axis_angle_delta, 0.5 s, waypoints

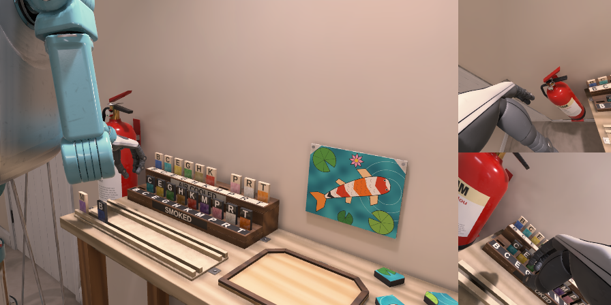R 350 -242 138, 17 -12 -98, 80 -57 21, 19, tips 15 30 124, 21 64 125, 4 64 125. L 409 -20 442, 0 0 -100, -100 0 0, 96, tips 15 12 123, 21 -106 124, 4 -106 125. Base. Camera -699 -619 489, 96 8 -26, 9 -100 3

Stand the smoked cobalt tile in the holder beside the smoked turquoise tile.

right position: -8.3 5.9 -4.6; rotation: -0.20 0.52 0.83 0.6; gripper: 2.0; thumb: -0.1 0.0 0.0; index: 0.0 -0.1 0.0; middle: 0.0 0.0 0.0
left position: 0.0 0.0 0.0
